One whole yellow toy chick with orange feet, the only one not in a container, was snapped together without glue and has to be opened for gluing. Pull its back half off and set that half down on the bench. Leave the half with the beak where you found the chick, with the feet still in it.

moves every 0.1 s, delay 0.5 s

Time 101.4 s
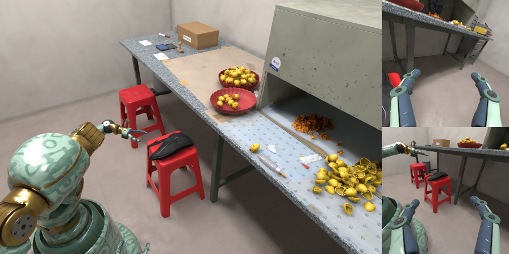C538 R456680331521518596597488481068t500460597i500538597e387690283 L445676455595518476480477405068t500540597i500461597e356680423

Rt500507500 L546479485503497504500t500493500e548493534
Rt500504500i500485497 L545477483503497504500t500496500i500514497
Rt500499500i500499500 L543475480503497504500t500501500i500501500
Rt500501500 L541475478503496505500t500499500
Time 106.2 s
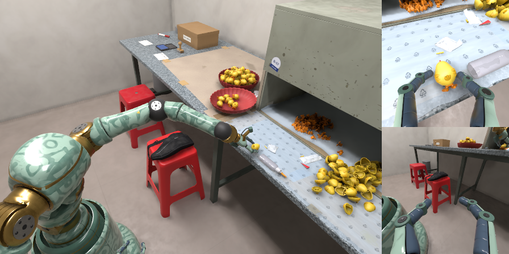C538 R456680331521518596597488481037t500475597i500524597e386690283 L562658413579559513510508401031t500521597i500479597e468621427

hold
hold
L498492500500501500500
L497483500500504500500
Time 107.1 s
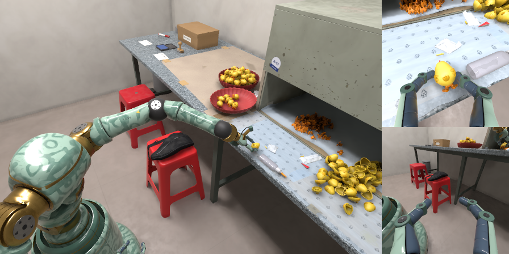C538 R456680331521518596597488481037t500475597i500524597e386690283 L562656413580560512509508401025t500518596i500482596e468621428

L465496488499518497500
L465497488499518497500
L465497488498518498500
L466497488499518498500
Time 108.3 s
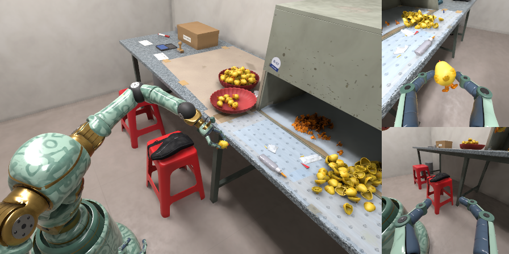C538 R457677333515517597599491486037t500475597i500524597e389690283 L525641400570550449438507422025t500518596i500482596e444620459

R515475525506484508500 L466496488499518498500
R515475525505485507500 L466496487498518497500
R515475525505485507500 L466496487499518497500
R514475525506485508500 L466496487499519497500
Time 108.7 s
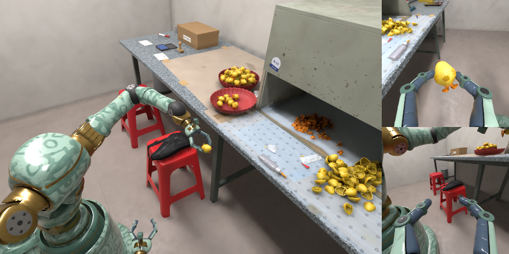C538 R463667343491509599600503508037t500475597i500524597e408688287 L510640394556546431420509441025t500518596i500482596e438626465

R514475525506485508500 L466496487499519498500
R515475525506485508500 L466496486499518498500
R514476524506485508500 L467496487499517497500
R511480520504488506500 L473497489499514498500
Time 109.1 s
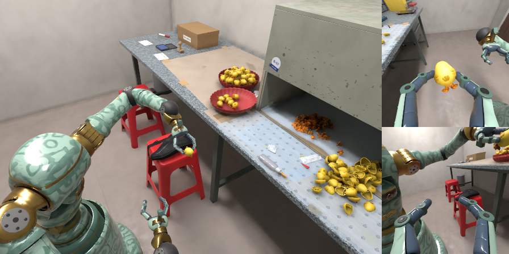C538 R471654356465497593592514535037t500475597i500524597e430680301 L493638388533543416406512468025t500518596i500482596e433631468

R507486514503492504500 L481497492499510499500
R503492506502495502500 L489498496500505499500
L496499498
hold
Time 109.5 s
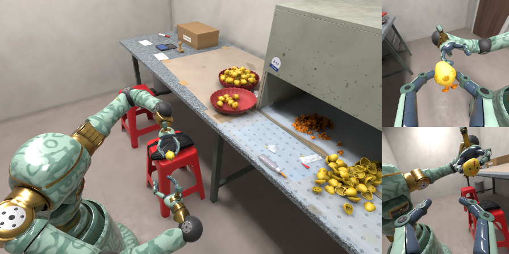C538 R477645366447485583581520555037t500475597i500524597e440672311 L479637383513541410401514492025t500518596i500482596e432631468

hold
hold
hold
hold
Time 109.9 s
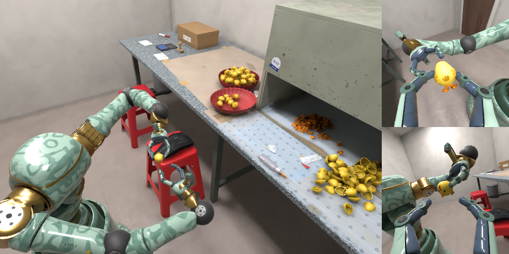C538 R480640371439479576573522565037t500475597i500524597e447663322 L473636381503540408401516504025t500518596i500482596e432631468

R497499499 L499499499
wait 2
L499499499
hold
R495498503499501502500
R490497510497502507500
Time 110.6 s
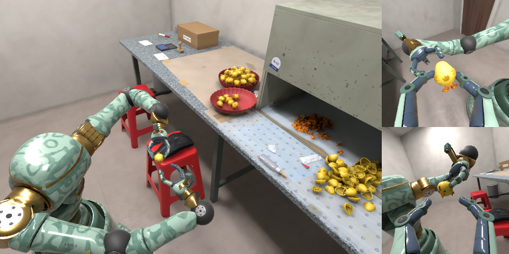C538 R480640371439479576573522565037t500475597i500524597e447663321 L473636381503540408401516504025t500518596i500482596e432631468

R487496514496503508500
R487495514497502505500
R489496511
R492497507500500501500
R495498503
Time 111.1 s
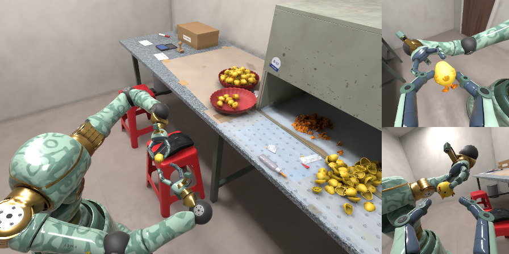C538 R479639372440478577573525564037t500475597i500524597e446664321 L473636380503540408401516504025t500518596i500482596e432631468

R497499501
hold
hold
hold
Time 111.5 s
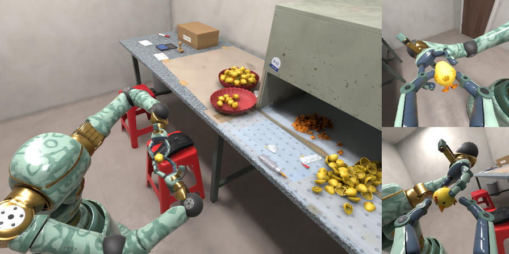C538 R474638378444477579573532561037t500475597i500524597e444669321 L473636380503540408401516504025t500518596i500482596e432631468

R499498499t500511500i500489500
Rt500509498i500486497
Rt500504500i500496500
Rt500507498i500492497
Rt500520492i500474488
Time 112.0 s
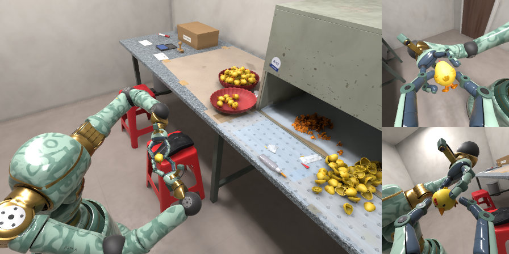C538 R474638379444476579572532561037t500475597i500524597e443670322 L473636380503540408401516504025t500518596i500482596e432631468

Rt500530483i500462473
Rt500532479i500460467
Lt500494499i500510498
Rt500529483i500463472 Lt500496499i500508498
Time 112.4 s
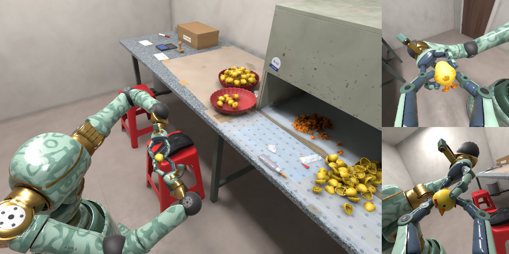C538 R474638379444476579572532561027t500481597i500518597e443670322 L473636380503540408401516504025t500517596i500482596e432631468

Rt500522490i500469483 Lt500494499i500510498
Rt500515494i500477490 Lt500493498i500512497
Lt500496499i500509498
Rt500516494i500477490
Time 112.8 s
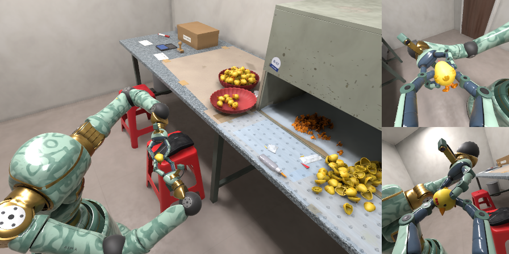C538 R474638379444476579572532561022t500484596i500516596e443670322 L473636380503540408401516504025t500517596i500482596e432631468

Lt500491497i500515495
Lt500486495i500522491
Lt500484494i500524490
hold
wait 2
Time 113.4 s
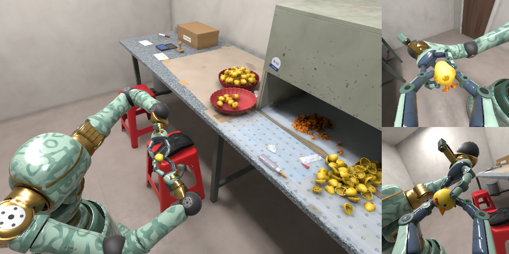C538 R474638379444476579572532561023t500483596i500516596e443670322 L473636380503540408401516504025t500518596i500482597e432631468

R499500499 L498498500
R499500498
R499500498 L498498500
R499501498t500520492i500473487 Lt500482492i500528487
Rt500523489i500470482 L499497500t500479489i500532482
R499501498t500526486i500467478 L499497501t500476487i500535478
Rt500528484i500464474 Lt500473484i500537474
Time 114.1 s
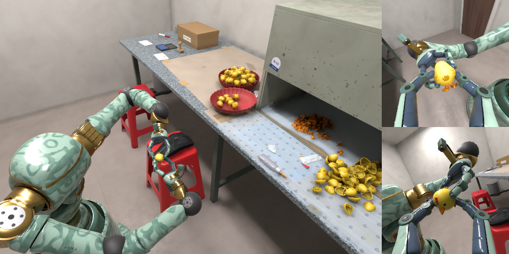C538 R474638379444476579572532561023t500483596i500516596e443670322 L473636381503540408401516504024t500517596i500482596e432631468

Rt500530481i500462469 Lt500471482i500539469
Rt500531480i500461467 Lt500471481i500540467
R499501498 L498497500
hold
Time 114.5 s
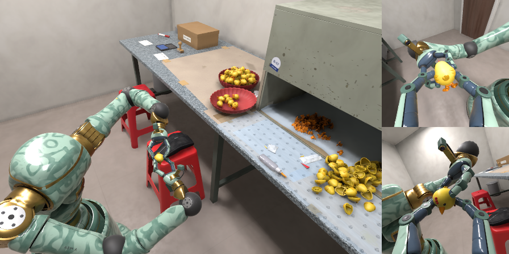C538 R474638378444476579572532561022t500483596i500516596e443670322 L473636381503540408401516504023t500516596i500483596e432631468

R499502498 L498497501
hold
L499497501
R499500498t500525486i500466477
Rt500518492i500474487
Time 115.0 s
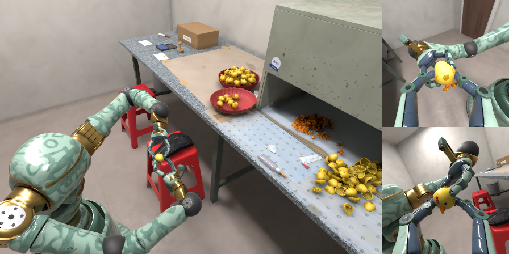C538 R474638378444476579572532561021t500484596i500515596e443670322 L473635381503540408401516504022t500515595i500483596e432631468

Rt500515494i500478490 L498499499
hold
hold
L499499500
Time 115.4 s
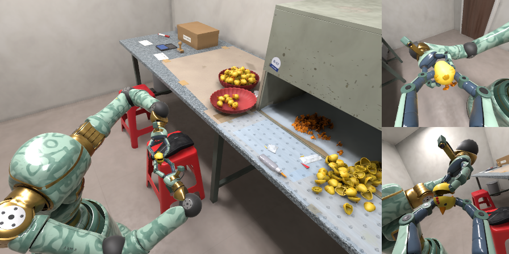C538 R474639378444476579572532561021t500484596i500516596e443670321 L473635381503540408401516504022t500515595i500483596e432631468

hold
Rt500514495i500479491 L499498500t500474485i500538472
Rt500511496i500482493 L498493503t500478489i500534479
Rt500510498i500485495 L501488509500499500500t500481492i500530484
Rt500509498i500487496 L513488518500494501500t500484493i500527487
Rt500508498i500489496 L526492524501488503500t500485494i500524489
Ri500490497 L534499525502485504500t500486495i500522491
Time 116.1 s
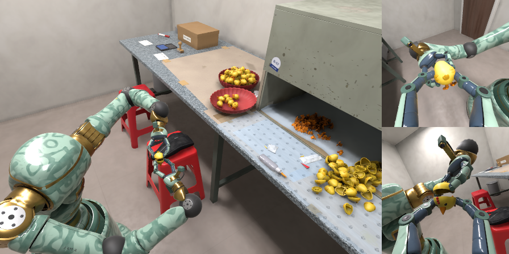C538 R474639378444476579572532561022t500483596i500517597e443670321 L473635381503540408401516504022t500515595i500483596e432631468

Rt500507498 L537505524502483503500t500487496i500521492
Ri500491497 L539508523501483503500t500488496i500520492
L539509522501483504500i500519493
Rt500506498 L539509522502483504500i500518493
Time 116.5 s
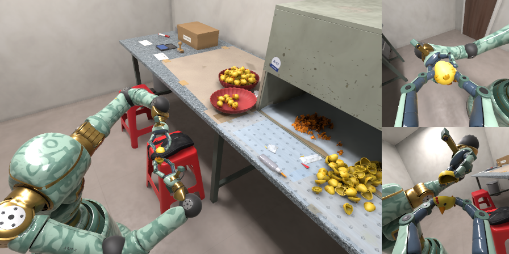C538 R474639378444476579572532561023t500482597i500517597e443670321 L477631387508540409401515498023t500516596i500483596e430632469

L539508522502483503500t500488496
Ri500491498 L539508522502483503500i500517494e513494494
L538507522502483503500e515495492
Ri500492498 L539508522501483503500
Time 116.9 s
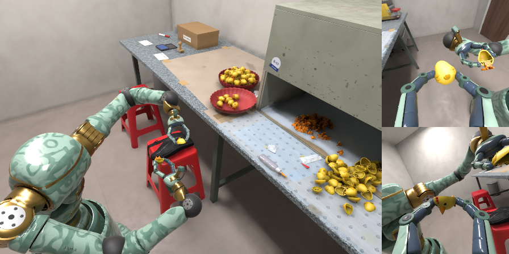C538 R474639378444476579572532561024t500482597i500517597e443670321 L493633397526542413403510476023t500517596i500483596e431632469

L539508523501483503500
L539508523501483504500
L539507522502483503500
L539507521502483503500
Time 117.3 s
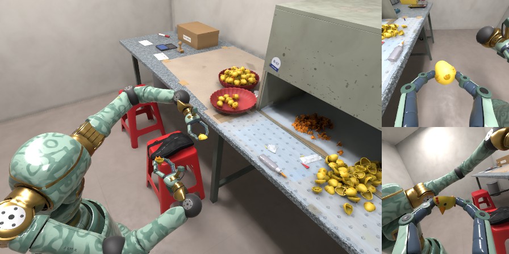C538 R474639378444476579572532561024t500482596i500517597e443670321 L511637407544547424412506452024t500517596i500483596e435629466

L538507522501483503500
L538508522501482503500
L538509521502483504500
L530519516502484504500t500489496
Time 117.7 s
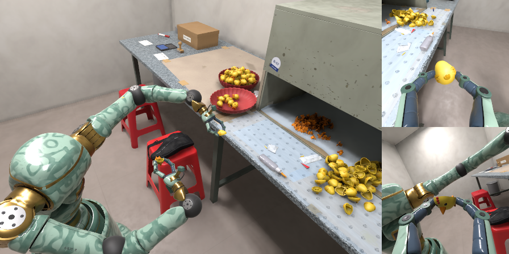C538 R474639378444476579572532561024t500482596i500517597e443670321 L530641417560551438427502431024t500517596i500483596e443625462

L521528511501486502500
L510527507501490501500
L501522502501494501500i500516494
L498515499501497500500
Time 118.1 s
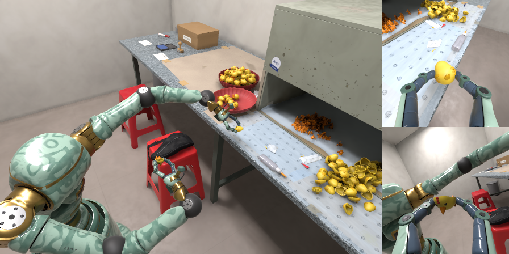C538 R474639378444476579572532561024t500482596i500517597e443670321 L548645428571555456448500415024t500517596i500483596e454623452

L498508499500498500500
L497503499
L497500499
hold
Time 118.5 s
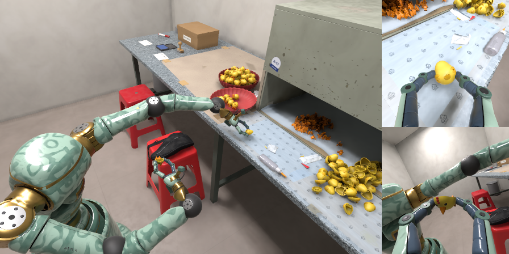C538 R474639378444476579572532561024t500482596i500517597e443670321 L559658434576560473467500406024t500517596i500483596e462628441

hold
Lt500494499i500508498
Lt500501500i500501500
Lt500502500i500498500
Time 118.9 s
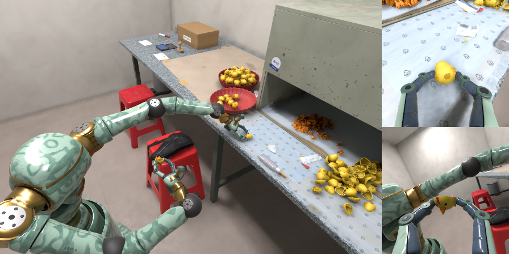C538 R474639378444476579572532561024t500482596i500517597e443670321 L559661434576560475469500405024t500517596i500483596e462628442

Lt500504500i500496500
Lt500506500i500494500
Lt500507500i500493500
Lt500506500i500493500
Lt500504500i500494500
L498494499t500503500i500495501
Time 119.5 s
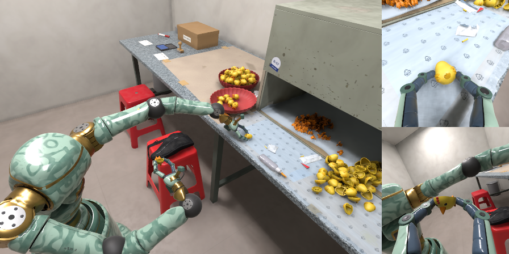C538 R474639378444476579572532561024t500482596i500517597e443670321 L559661434576560475469500405026t500519596i500482597e462628442

L498486499500502500500t500502500
L496473498500504499500t500499500i500500501
L493460497499506498500t500498500i500502500
L485460494499510498500t500497500i500503499
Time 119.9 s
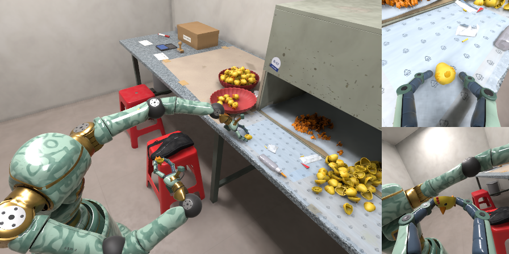C538 R474639378444476579572532561024t500482596i500517597e443670321 L559661434576560475469500405038t500525596i500477596e463628442

L472472487498514497500
L462483482498516496500t500499500i500501500
L458490480498516496500
L457493479497516496500
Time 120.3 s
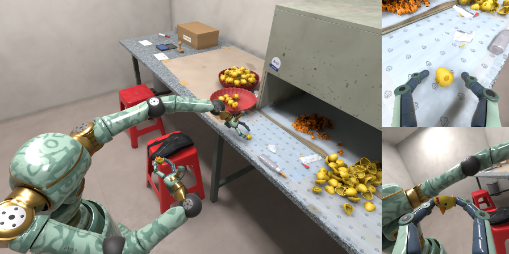C538 R474639378444476579572532561024t500482596i500517597e443670321 L559656434575560473466500406044t500527596i500473597e462626441

L457494479497517496500
L458494480498517496500
L458494480498517497500
L458494479498517497500
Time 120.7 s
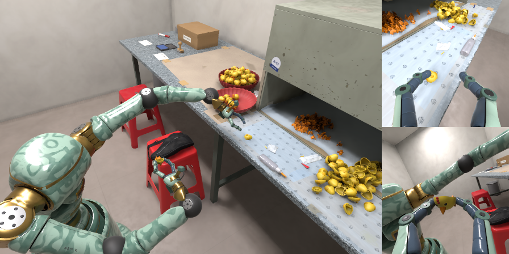C538 R474639378444476579572532561024t500482596i500517597e443670321 L548643429571555457449499414038t500525596i500475596e454622451

L458494479497517496500
L458494480497517496500
L458494480498517496500
L459493479498517496500
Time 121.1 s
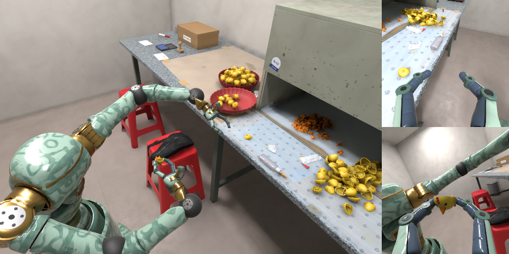C538 R474639378444476579572532561024t500482596i500517597e443670321 L527640419560549436427501432039t500525596i500475597e439627464

L459494479498517497500
L458494480498517497500
L458494480497516496500
L459494478497516496500
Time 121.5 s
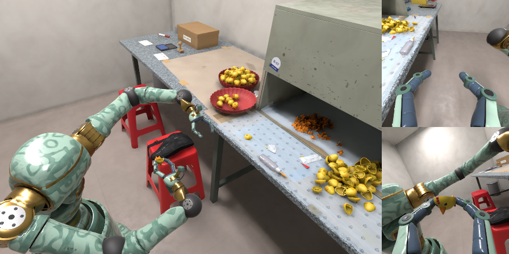C538 R474639378444476579572532561024t500482596i500517597e443670321 L509638410544543421412503453038t500525596i500475597e432632469

L460495476498517497500
L467498476498514497500
L478501477499509498500
L488502483
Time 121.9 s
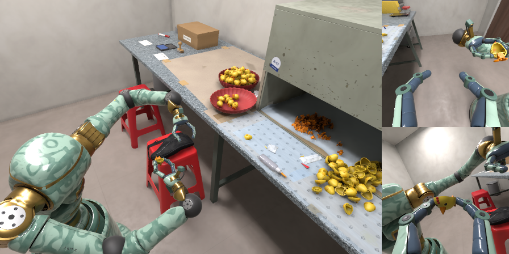C538 R474639378444476579572532561024t500482596i500517597e443670321 L493636402526539412404506474038t500525596i500475597e428636470

L495501492500501500500
hold
hold
L499502492499498500500
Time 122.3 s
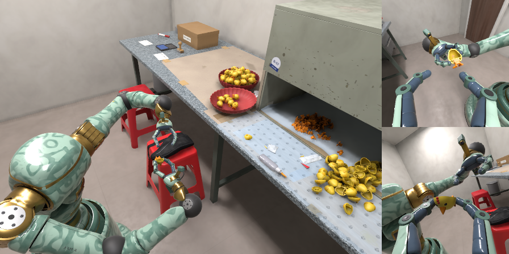C538 R474639378444476579572532561024t500482596i500517597e443670321 L476634392507535406401511497038t500525596i500475597e426637471

L499505484499496501500
L499505482
L500504484500499501500
L500503489500499500500
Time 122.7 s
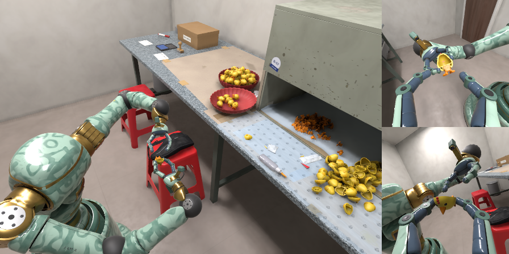C538 R474639378444476579572532561024t500482596i500517597e443670321 L473635388504534406401512500038t500525596i500475597e427636470

L499502493
hold
hold
L499499499
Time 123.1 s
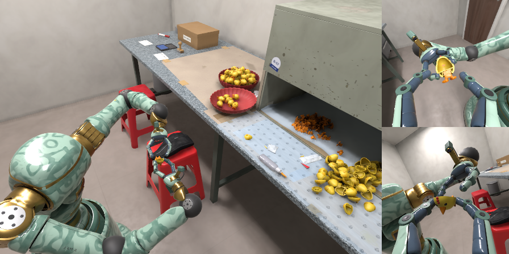C538 R474639378444476579572532561024t500482596i500517597e443670321 L473637383507534406401511497038t500525596i500475597e429635470

hold
Lt500495500i500505500
hold
Lt500495500i500505500
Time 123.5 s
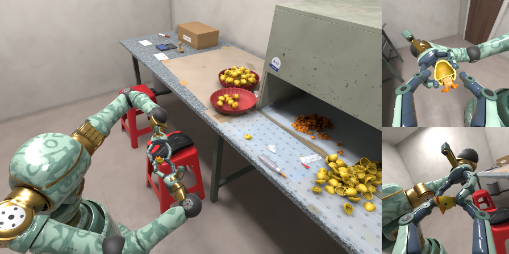C538 R474639378444476579572532561024t500482596i500517597e443670321 L473638379507534406401510496038t500525596i500475597e431633469

hold
Lt500495499i500508498
Rt500505499i500491497 Lt500498500i500503500
Lt500496499i500506498
Lt500492498i500512497
Lt500488496i500517494
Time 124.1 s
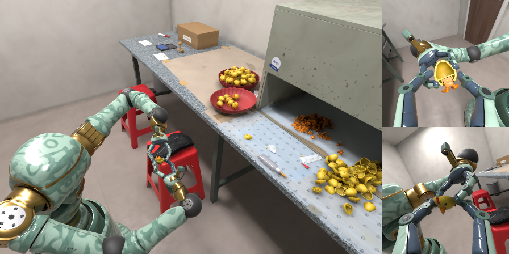C538 R474639378444476579572532561024t500482596i500517597e443670321 L473638379507534406401510496029t500520596i500480597e431633469

hold
Lt500488496
hold
hold
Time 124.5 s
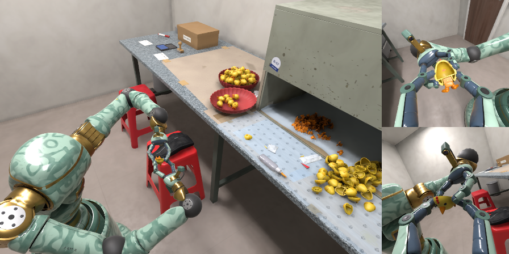C538 R474639378444476579572532561024t500482596i500517597e443670321 L473638379507534406401510496025t500518596i500483596e431633469

Rt500503499i500496499
Rt500499500i500499500
Rt500498500i500502500
Rt500496500i500504500
Rt500493500i500507500
hold
Rt500497500
Lt500489497i500515495
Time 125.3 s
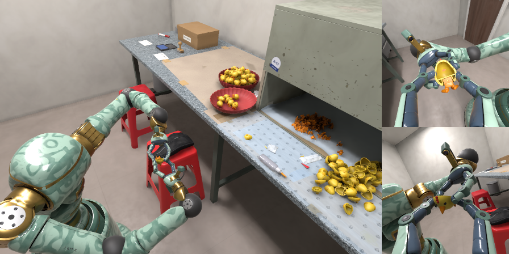C538 R474639378444476579572532561026t500481596i500518597e443670321 L473638379507534406401510496023t500517596i500483596e431633469

R501500496 L499498503
R505502490 L500496509500499500500t500490497i500514495
R508506481 L507495515501495501500i500514496
R509510469 L519496520502488502500t500491497i500513496
